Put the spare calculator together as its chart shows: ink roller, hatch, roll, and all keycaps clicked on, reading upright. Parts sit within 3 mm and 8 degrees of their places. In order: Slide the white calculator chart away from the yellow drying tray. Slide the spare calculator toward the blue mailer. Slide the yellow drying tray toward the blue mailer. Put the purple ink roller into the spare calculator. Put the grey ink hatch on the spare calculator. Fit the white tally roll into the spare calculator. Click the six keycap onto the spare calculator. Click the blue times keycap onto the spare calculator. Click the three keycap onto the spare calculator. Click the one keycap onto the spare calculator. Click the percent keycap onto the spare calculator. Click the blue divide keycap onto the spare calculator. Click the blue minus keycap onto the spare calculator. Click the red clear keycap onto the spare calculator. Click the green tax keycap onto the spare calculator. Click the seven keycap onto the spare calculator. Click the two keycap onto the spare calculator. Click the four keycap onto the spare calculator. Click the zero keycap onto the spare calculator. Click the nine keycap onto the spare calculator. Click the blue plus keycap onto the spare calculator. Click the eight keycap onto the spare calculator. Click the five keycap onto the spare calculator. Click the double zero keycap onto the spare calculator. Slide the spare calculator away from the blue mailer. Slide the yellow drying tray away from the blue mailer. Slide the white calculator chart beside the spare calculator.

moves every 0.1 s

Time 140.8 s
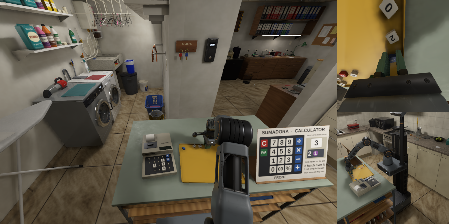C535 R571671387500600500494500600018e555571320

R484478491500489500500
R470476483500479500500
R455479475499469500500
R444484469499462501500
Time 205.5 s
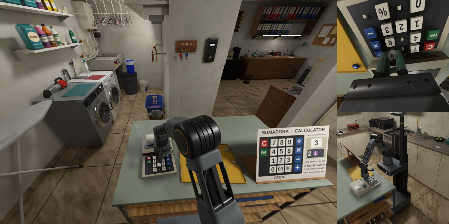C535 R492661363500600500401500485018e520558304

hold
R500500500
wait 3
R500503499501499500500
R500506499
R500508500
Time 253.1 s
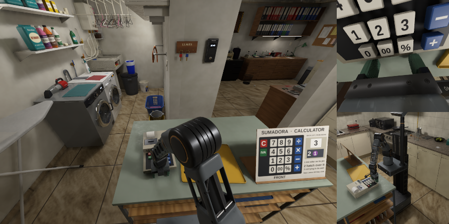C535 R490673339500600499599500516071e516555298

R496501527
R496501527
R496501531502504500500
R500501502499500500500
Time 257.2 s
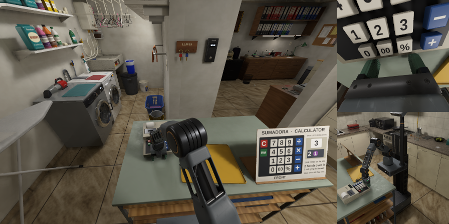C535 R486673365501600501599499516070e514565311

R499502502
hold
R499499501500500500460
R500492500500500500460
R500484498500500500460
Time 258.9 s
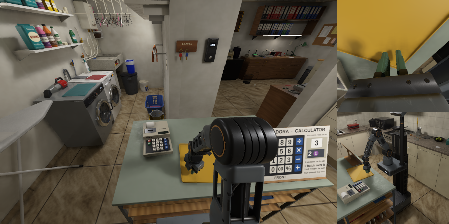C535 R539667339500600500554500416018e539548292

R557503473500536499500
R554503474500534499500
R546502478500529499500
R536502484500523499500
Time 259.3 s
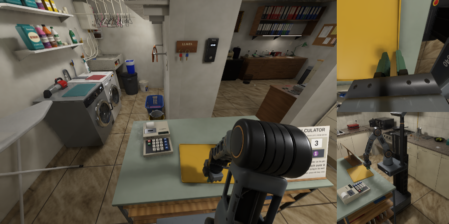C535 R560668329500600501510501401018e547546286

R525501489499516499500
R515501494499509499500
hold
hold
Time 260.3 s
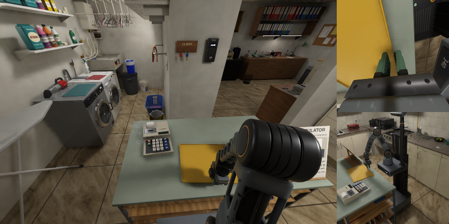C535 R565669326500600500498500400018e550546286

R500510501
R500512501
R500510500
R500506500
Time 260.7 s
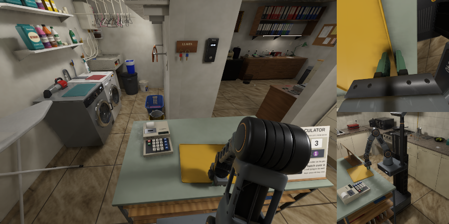C535 R565673327500600500498500400018e551548290

hold
hold
hold
R500500500500500500482
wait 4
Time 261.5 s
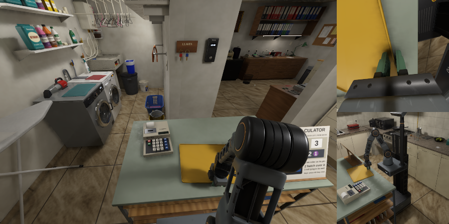C535 R565674327500600500498500400018e552549291

hold
hold
hold
R500500504
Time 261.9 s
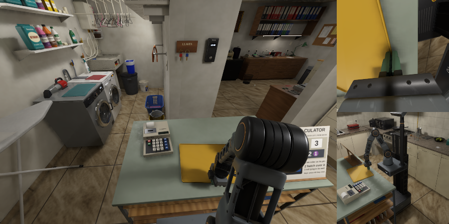C535 R565674327500600500498500400003e552549291

R500500510
R499500519
R498500528
R497500535
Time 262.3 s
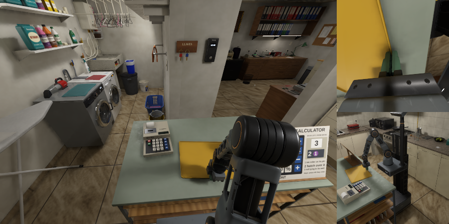C535 R565673334500600500498500400003e552550295

R497500540
R497500542
R498500543
R499500543
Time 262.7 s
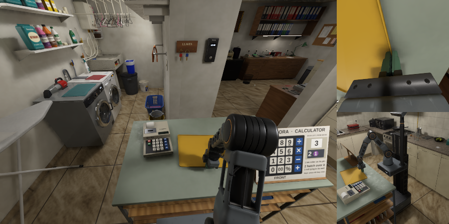C535 R563673352500600500498500400003e551556304

R500500542501501499500
R505500540
R513501538
R523501532500501500500
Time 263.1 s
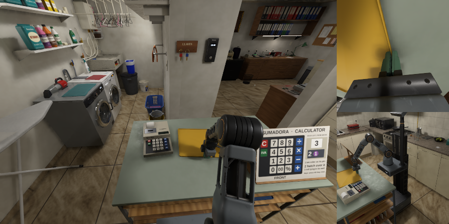C535 R565673367500600500498500400003e553563312

R531501523
R537500514
R540500507
R540500504
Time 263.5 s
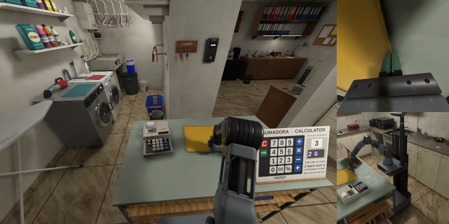C535 R581673377500600500498500400003e560568316

R540500502500502499500
R536500502
R530500502
R522500502
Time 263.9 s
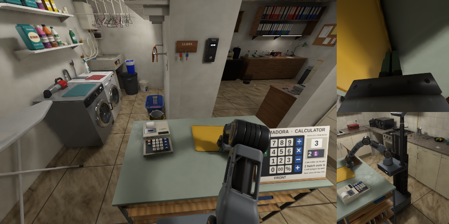C535 R596673378500600500496500400003e567573317

R515500501
R508500501
hold
hold
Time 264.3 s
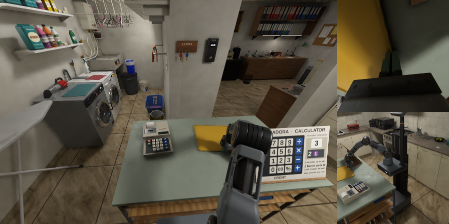C535 R600673378500600500496500400003e569574317

R500500499500501500500
hold
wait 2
R500500500500500500510
R500500500500500500507
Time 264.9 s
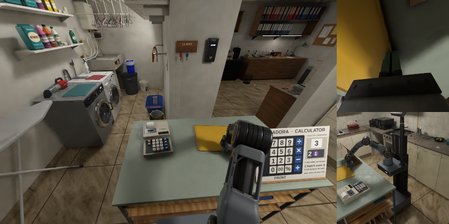C535 R600673378500600500496500400003e569574317

hold
hold
hold
hold
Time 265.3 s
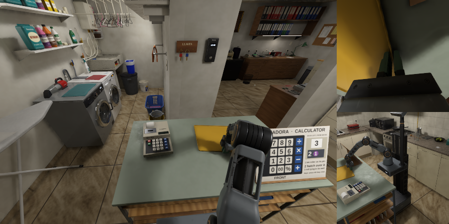C535 R600673378500600500496500400009e569574317

hold
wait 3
R500494500500500500531
R500485501
R499474504
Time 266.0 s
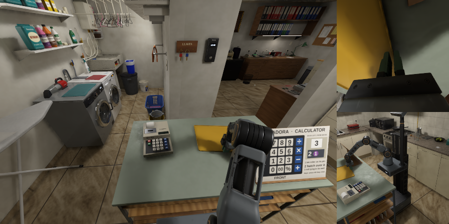C535 R600669378500600500496500400009e569573316

R499465508
R500453510
R501442511
R503436509500499500500
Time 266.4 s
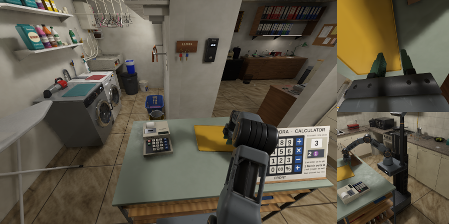C535 R600647382500600500496500400040e566567312

R505436506500498500500
R509436501500498500500
R512437496500497500500
R517439490500497500500
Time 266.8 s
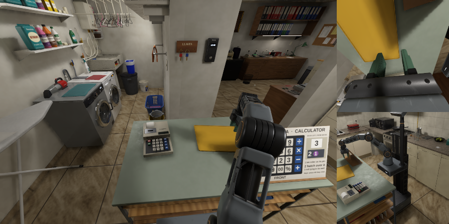C535 R603623382501600501499501400040e565562308

R523443484500496500500
R532452476500496500500
R539465471499496500500
R540485472499497500500
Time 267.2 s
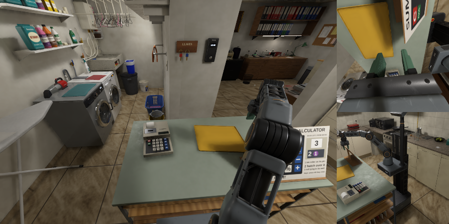C535 R618601371501600500505500400040e569560303

R536502477500498500500
R526509485
R515509492500499500500
R506506497
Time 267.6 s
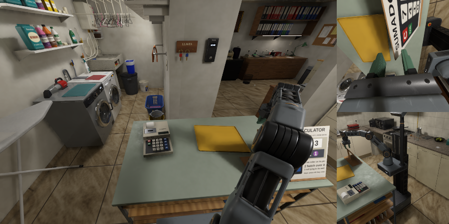C535 R628604365500600501507501400040e574561301

R502502499
hold
hold
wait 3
R497502499
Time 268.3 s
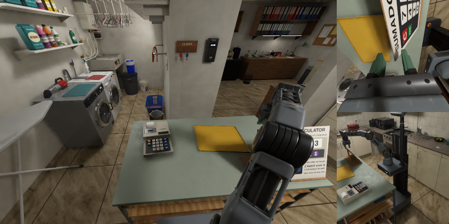C535 R628604365501600500507500400040e574562301

R495504498
R496506498
R499507499500500499500
R500508500
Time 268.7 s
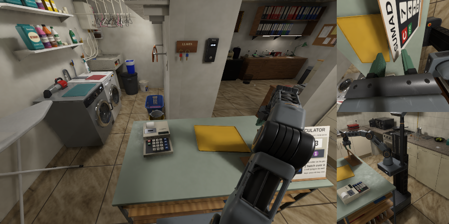C535 R626607365501600500507500400040e572560299

R500508500
R500512500
R500514500
R500510500
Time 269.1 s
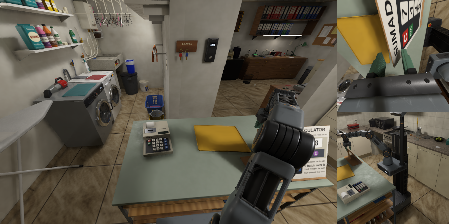C535 R626612365501600500507500400040e572560299

hold
hold
R500500500
R500500500500500500460
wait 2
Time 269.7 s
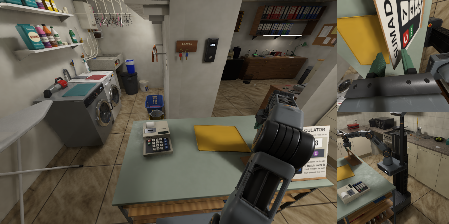C535 R626613365501600500507500400039e572560299

hold
hold
hold
hold
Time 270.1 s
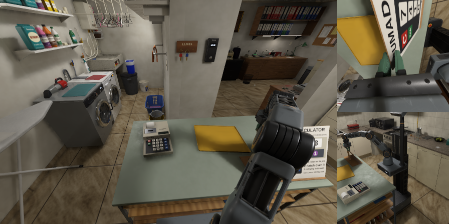C535 R626612365501600500507500400013e572560299

hold
R499500501
R494500500
R487500500
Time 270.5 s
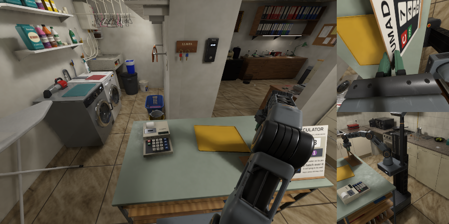C535 R625613364501600499508499400012e572560299

R477501499
R470500498
R464500497
R461500498
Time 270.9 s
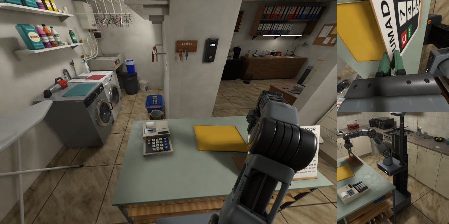C535 R611613363502600499508499400012e565554295

R459500498
R459500498
R460500498
R460500498
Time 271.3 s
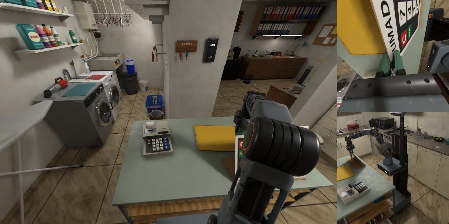C535 R594613362501600499507499400012e556549290

R460500497
R460500497
R460500498
R460500498
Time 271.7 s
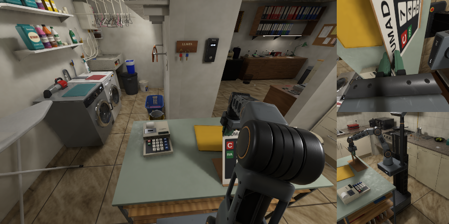C535 R577613361501600499507499400012e549546284

R459500498
R459500497
R460500498
R460500498
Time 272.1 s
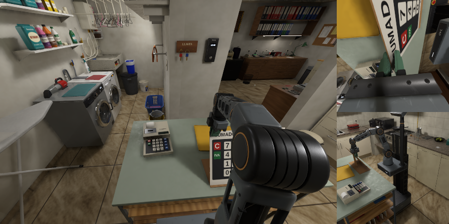C535 R559613360501600499507499400012e544544280

R460501497
R459501497
R459500498
R460501498
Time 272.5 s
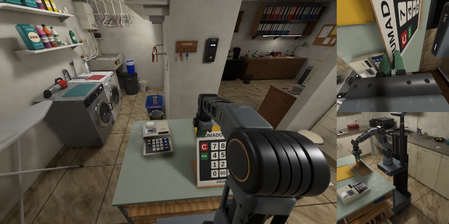C535 R542613358501600499507499400012e541543277

R460501498
R460501497
R459501498
R459501498501501500500
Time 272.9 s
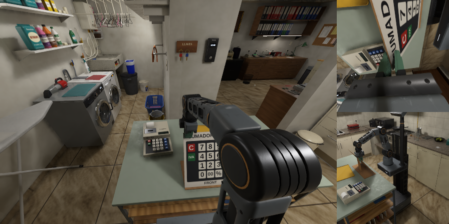C535 R524613357501600499507499400012e538543276

R459501498
R460501498
R460501497
R460501497502500500500
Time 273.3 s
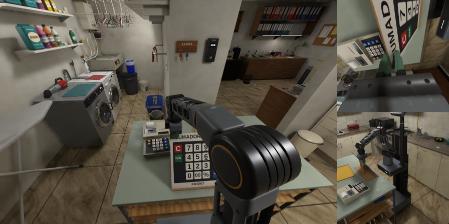C535 R507613355501600499507498400012e534544278

R459501498
R459502499
R459502498
R459502498
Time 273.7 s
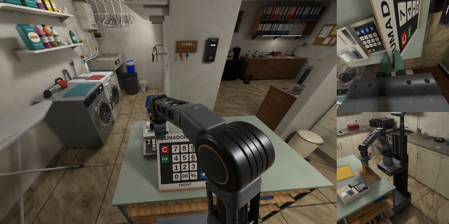C535 R490613354501600499507499400012e529545282

R459502499
R459502501
R459502502
R459502503
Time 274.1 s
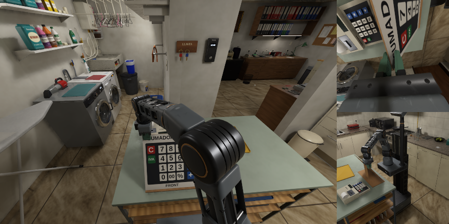C535 R472613354501600498507498400012e522548287

R459502503
R460502504
R461502505
R463503506
